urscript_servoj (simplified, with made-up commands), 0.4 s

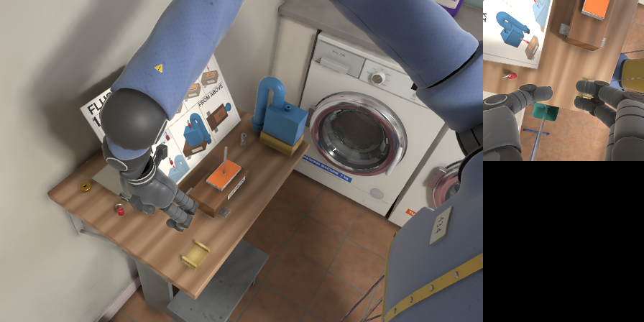R joints 120 13 -120 110 -71 25 3, 660 -23 91, -8 -19 -98, -100 5 7, 35, tips 0 -29 158, 15 29 160, -15 29 160. Torso joints 647. Camera 406 398 828, 14 -64 -75, -95 -31 8
servoj([2.0905, 0.2212, -2.0951, 1.9118, -1.2383, 0.4317, 0.0483])
rq_move(196)
set_thumb([0.000, -0.029, 0.158])
set_index([0.015, 0.029, 0.160])
set_middle([-0.015, 0.029, 0.160])
set_torso([0.647])

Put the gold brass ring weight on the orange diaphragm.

servoj([2.0749, 0.0606, -2.1978, 1.6353, -1.2909, 0.4992, -0.2524])
rq_move(195)
set_thumb([0.000, -0.030, 0.158])
set_index([0.015, 0.029, 0.161])
set_middle([-0.015, 0.028, 0.160])
